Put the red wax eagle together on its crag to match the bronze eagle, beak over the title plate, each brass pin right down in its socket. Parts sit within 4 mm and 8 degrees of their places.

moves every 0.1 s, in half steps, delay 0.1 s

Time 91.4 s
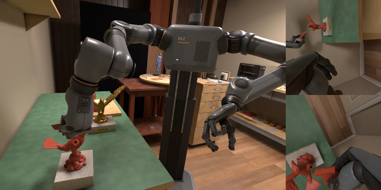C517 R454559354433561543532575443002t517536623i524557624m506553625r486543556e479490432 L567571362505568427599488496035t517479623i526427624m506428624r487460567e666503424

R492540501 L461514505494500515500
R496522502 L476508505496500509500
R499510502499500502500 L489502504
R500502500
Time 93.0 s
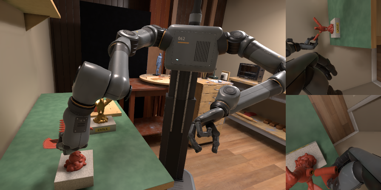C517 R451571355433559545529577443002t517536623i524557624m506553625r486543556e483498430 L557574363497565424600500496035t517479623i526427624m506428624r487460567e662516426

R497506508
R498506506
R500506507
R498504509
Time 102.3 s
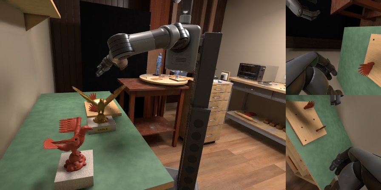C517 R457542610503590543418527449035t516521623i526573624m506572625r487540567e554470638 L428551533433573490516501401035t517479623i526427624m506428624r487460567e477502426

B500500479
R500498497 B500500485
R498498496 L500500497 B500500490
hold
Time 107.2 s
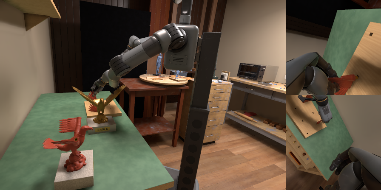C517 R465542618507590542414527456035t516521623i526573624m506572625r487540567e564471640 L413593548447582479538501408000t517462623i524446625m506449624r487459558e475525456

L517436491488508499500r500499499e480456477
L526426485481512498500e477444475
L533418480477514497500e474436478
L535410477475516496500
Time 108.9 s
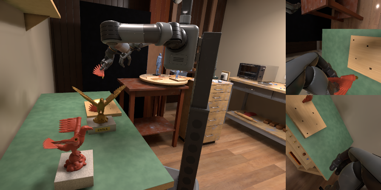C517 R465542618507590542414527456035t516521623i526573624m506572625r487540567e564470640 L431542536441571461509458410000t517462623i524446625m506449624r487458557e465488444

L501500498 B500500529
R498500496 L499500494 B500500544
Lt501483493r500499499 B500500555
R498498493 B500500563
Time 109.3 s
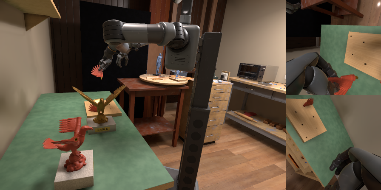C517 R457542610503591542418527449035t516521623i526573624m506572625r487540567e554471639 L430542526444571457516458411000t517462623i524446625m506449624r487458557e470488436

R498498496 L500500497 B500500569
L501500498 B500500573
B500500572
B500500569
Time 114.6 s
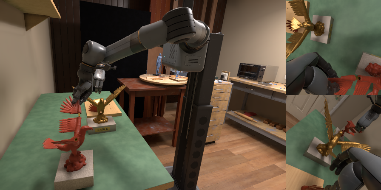C517 R434573505483598498513500401035t516521623i526573624m506572625r487540567e480490600 L436559407462564433503429430000t517462623i524446624m506449624r486457556e528483387

hold
L498500499
L500502497
L502504494498500499500
L503506492
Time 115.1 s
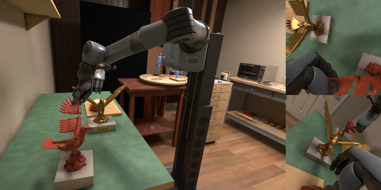C517 R434573505483598497513500401035t516521623i526573624m506572625r487540567e480490600 L436559407462564433503429430000t517462623i524446624m506449624r486457556e528483387

L503506492
L503506492
L505506494
L505506494499502502500
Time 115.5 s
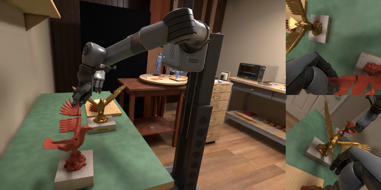C517 R434573505483598497513500401035t516521623i526573624m506572625r487540567e480490600 L437560405463564433503428430000t517462623i524446624m506449624r486457556e529483387

L506504495
L506504495500502503500
L505506496500502503500
L504504498
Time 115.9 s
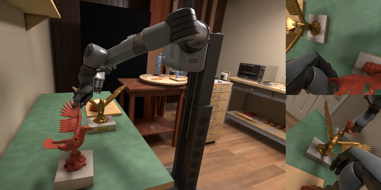C517 R434573505483598497513500401035t516521623i526573624m506572625r487540567e480490600 L438561404460563433503428430000t517462623i524446624m506449624r486457556e530483386

hold
hold
Lt502487496i499508497m500508496
Lt501495499i500503499m500503499
Lt500501500i500499500m500499500
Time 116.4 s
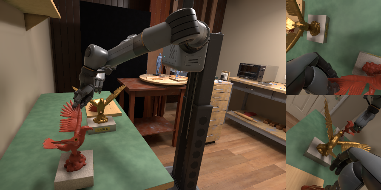C517 R434573505483598497513500401035t516521623i526573624m506572625r487540567e480490600 L438561404460563433503428430000t517463623i524446624m506449624r486457556e531483386

Lt500501500i500499500m500499500
Lt500502500i500498500m500498500
Lt500502500i500498500m500498500
Lt500504500i500495500m500494500r500501502
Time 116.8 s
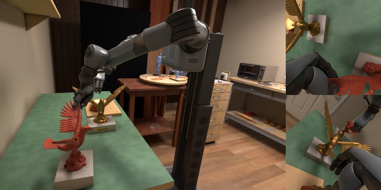C517 R434573505483598497513500401035t516521623i526573624m506572625r487540567e480490600 L438562404460563433503428430003t517465623i524444624m506446625r486457556e531483386

Lt500504500m500493500r500501505
Lt500502500r500501505
Li500498500r500501505
Lt500499500r500501505
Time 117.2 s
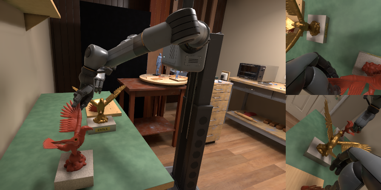C517 R434573505483598497513500401035t516521623i526573624m506572625r487540567e480490600 L438562404460563433503428430012t517468623i525440624m506440625r487458561e531484386

Lr500501505
hold
hold
R500502500499498504500 L502498501t500506500i501494500m500494499
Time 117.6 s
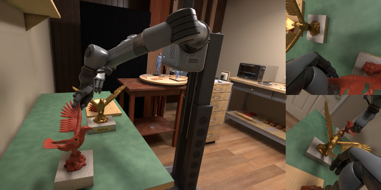C517 R434573505483598498513500401035t516521623i526573624m506572625r487540567e480490600 L438562404460563433503428430012t517468623i525439624m506439625r487460566e531484386

R499504502498496509500 L504494505t500511500i501489500m500488499
R500508503498494513500 L506490509t500513500i501487500m500487500
R499510504495494519500 L506490512
R499514504492492524500 L509488514
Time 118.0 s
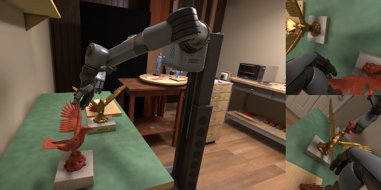C517 R434575505475597495517500401035t516521623i526573624m506572625r487540567e481491601 L439560405460563433503428430035t517479624i526427624m506427624r487460566e531483386

R498516506492488527500 L511484516i500499500
R499518504493488530500 L511482518
R499518504491488531500 L511482521
R500518507491488531500 L511480521
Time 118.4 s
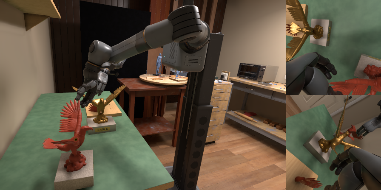C517 R433578506456589487525498403035t516521623i526573624m506572625r487540567e484494605 L441557409460563433503428430040t517482623i526425624m506425625r487460566e532482385

R498518506491488531500 L510480520
R498518506493488530500 L511482518
R499518504491488528500 L511486516
R498516503493490525500 L508488513
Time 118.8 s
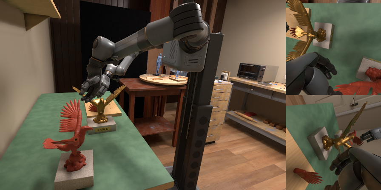C517 R432581507439576477534499406035t516521623i526573624m506572625r487540567e491503609 L443553413460563433503428430040t517482623i526425624m506425625r487460566e533480385

R498514503494492521500 L506490509
R498510503496494515500 L505494506
R499506502497496510500 L504496505
R500502500
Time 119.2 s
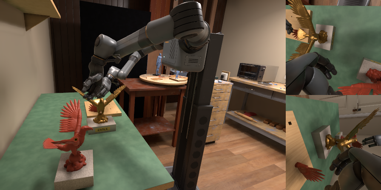C517 R431583507431566470539500408035t516521623i526573624m506572625r487540567e496511611 L445551415460563433503428430040t517482623i526425624m506425625r487460566e533479385

hold
hold
hold
R500510497t500505500i500496500m500495500
R501520496
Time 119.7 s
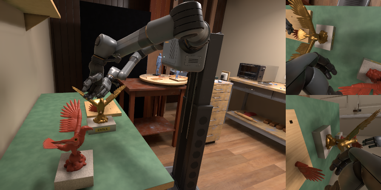C517 R431584507430564470540500408035t516521623i526573624m506572625r487540567e497513611 L445551415460563433503428430040t517482623i526425624m506425625r487460566e533479385

R501532496i500496500m500495500
R501542496497500500500t500503500i500496500m500495500
R501544498t500503500i500496500m500495500
R500540500t500503500i500496500m500495500
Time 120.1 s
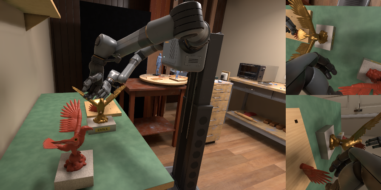C517 R431590506430564469540500408024t517526623i525568624m506566625r487540567e498518609 L445551415460563433503428430040t517482623i526425624m506425625r487460566e533479385

R500532500t500503500i500496500m500495500
R500520500t500503500i500496500m500495500
R500510500t500503500i500496500m500495500
Rt500504500i500495500m500495500
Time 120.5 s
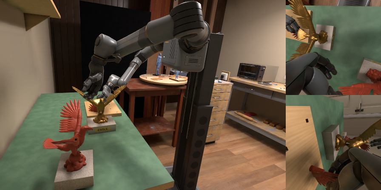C517 R431597506430564469540499408015t517530623i525563625m506560625r487540567e498522606 L445551415460563433503428430040t517482623i526425624m506425625r487460566e533479385

Rt500504500i500495500m500495500
Rt500504500i500495500m500494500
Rt500504500i500495500
Rt500504500i500495500
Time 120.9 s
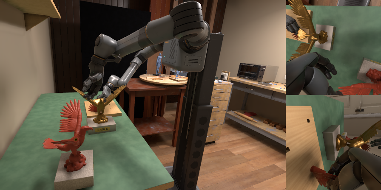C517 R431598506430564469540499408004t517534623i524557625m506553625r487540567e498522606 L445551415460563433503428430040t517482623i526425624m506425625r487460566e533479385

Rt500501500i500499500m500498499
Rt501508497i500497498m500495497r500500499
Rt502515494i500494497m500491495r500500497
Rt503520492i499491496m500489494
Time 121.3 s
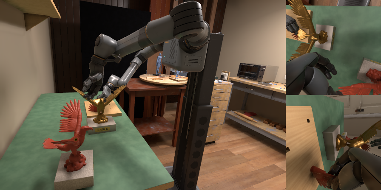C517 R431598506430564469540499408001t517536623i524554624m506552625r487540567e498522606 L445551415460563433503428430040t517482623i526425624m506425625r487460566e533479385

Rt502518493r500500497
Rr500500497
R502498501r500500497
R502488501r500500497 L500498500
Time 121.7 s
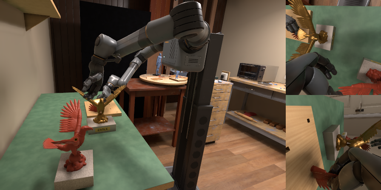C517 R431598506430564469540499408000t517538623i524553624m506551625r487540563e498522606 L445551415460563433503428430040t517482623i526425624m506425625r487460566e533479385

R499476502 L500496500
R497460500r500501497 L500494500
R499454502501502498500 L500494500
R493444510504508498500 L500492500
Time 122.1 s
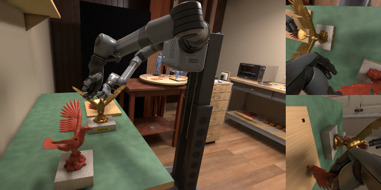C517 R431593506430564469540499408000t517538623i524553624m506551624r487541559e498519608 L445550415460563433503428430040t517482623i526425624m506425625r487460566e533479385

R485434516510516497500r500501498 L500490500
R479424521514522495500 L501490498
R472416527518526493500 L501490498
R469412527518528493500 L500488500
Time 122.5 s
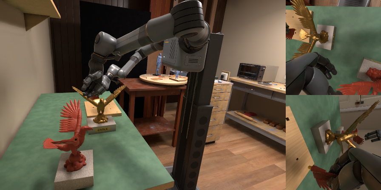C517 R428579510429567481529505405000t517538623i524553624m506551624r487542557e499513612 L445548415460563433503428430040t517482623i526425624m506425625r487460566e534478385

R469410527518528493500 L500488500
R470410530518528493500 L500490500
R468410529518530493500 L500490500
R469412527518530493500 L500488500
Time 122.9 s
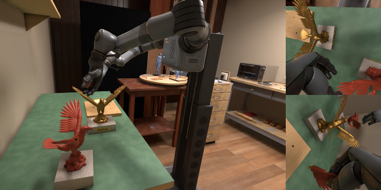C517 R421559518431572506509517402000t517538623i524553624m506551624r486542556e495502613 L445546415460563433503428430040t517482623i526425624m506425625r487460566e534477385

R468410529518528493500 L500490500
R468412529518528493500 L500492500
R469416527518528493500 L500492500
R475426523515524494500 L500494500
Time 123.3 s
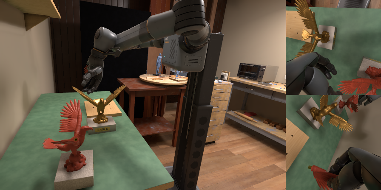C517 R414540525439573530489530405000t517538623i524553624m506551624r486542556e489492610 L445544415460563433503428430040t517482623i526425624m506425625r487460566e534476385

R478440519512520494500 L501494498
R485456514510514497500
R491472508506508499500 L500496500
R496486505503504500500
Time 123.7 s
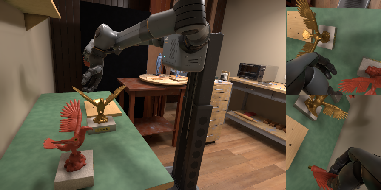C517 R410527530447572546477540411000t517538623i524553624m506551624r486542556e484487606 L445543415460563433503428430040t517482623i526425624m506425625r487460566e535476385

hold
hold
hold
B500500501
B500500506
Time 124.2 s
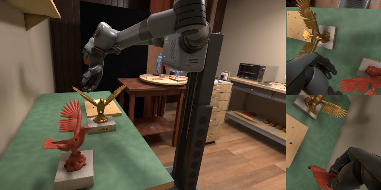C517 R409525531448571547475541412000t517538623i524553624m506551624r486542556e484487605 L445542415460563433503428430040t517482623i526425624m506425625r487460566e535476385

B500500515
B500500524
R501498496 L502500497 B500500531
B500500537
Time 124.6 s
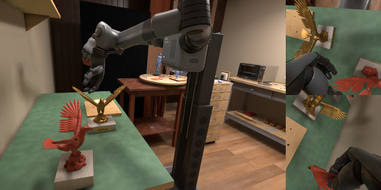C517 R408525525446571545479540411000t517538623i524553624m506551624r486542556e480487602 L448542411463563432506428431040t517482623i526425624m506425625r487460566e539476383

R501500496 L502500497 B500500544
B500500550
L501500498 B500500555
B500500560
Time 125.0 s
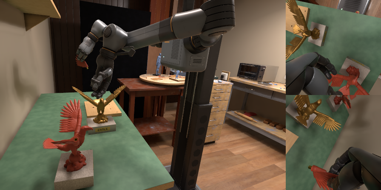C517 R408525502441571538491541409000t517538623i524553624m506551624r486542556e469487588 L463542395472563427515428432040t517482623i526425624m506425625r487460566e556476380

R501498498 B500500565
B500500571
B500500574
L503500500 B500500577
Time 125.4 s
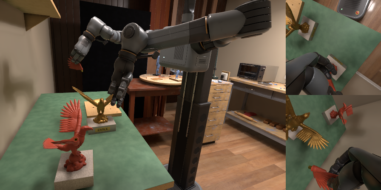C517 R412525470435571526509541409000t517538623i524553624m506551624r486542556e455487566 L487542375487563423528428436040t517482623i526425624m506425625r487460566e582476379

B500500580
B500500582
R503500500 L502498501 B500500583
B500500583
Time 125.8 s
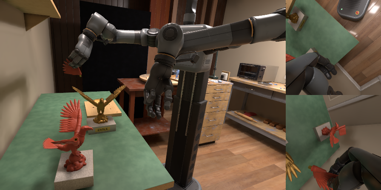C517 R426525433430571509530541414000t517538623i524553624m506551624r486542556e445487536 L522542359506563422543428445040t517482623i526425624m506425625r487460566e613476385

B500500583
B500500583
B500500581
B500500578
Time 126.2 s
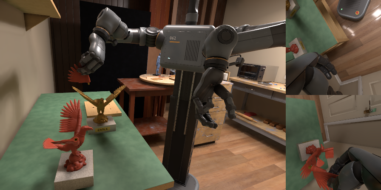C517 R451525398430571491551541424000t517538623i524553624m506551624r486542556e442487503 L562542351525563426555428457040t517482623i526425624m506425625r487460566e643476400

R499498502 B500500575
B500500570
B500500566
B500500562
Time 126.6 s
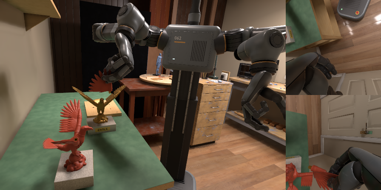C517 R479525373434571476567541438000t517538623i524553624m506551624r486542556e447487474 L598542352541563434563428471040t517482623i526425624m506425625r487460566e667476419

B500500557
R499500502 B500500550
L497500500 B500500543
B500500537
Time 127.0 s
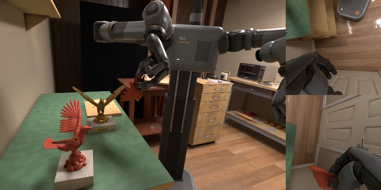C517 R505525359439571464577541451000t517538623i524553624m506551624r486542556e455487452 L626542359552563442568428483040t517482623i526425624m506425625r487460566e681476437

R496500502 B500500530
B500500523
L498498499 B500500515
R497500500 B500500508
